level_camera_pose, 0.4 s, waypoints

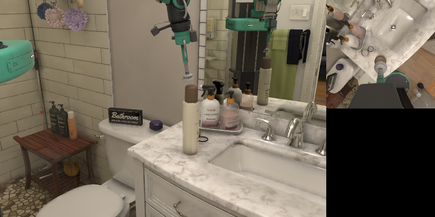R 86 250 1039, 15 98 9, 11 7 -99, 40. Camera 547, 0 33 94, 100 1 0
R522563510515598509511507401040

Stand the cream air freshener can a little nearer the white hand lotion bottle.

R525563512516598509512507401040
